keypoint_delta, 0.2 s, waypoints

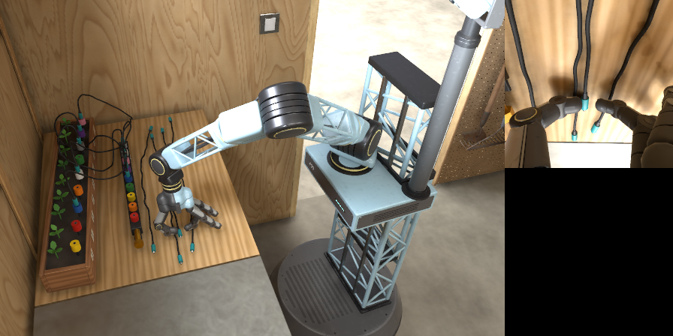R -216 1182 1029, 9 99 -14, 94 -4 33, 20, tips 0 -23 158, 30 125 157, 0 21 160, -30 119 162. Base. Camera 2073, 1 66 75, 100 -2 0

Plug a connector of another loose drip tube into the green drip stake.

R506507502495500498504500501t500500500i500500500m500501499r500506494 B500500500
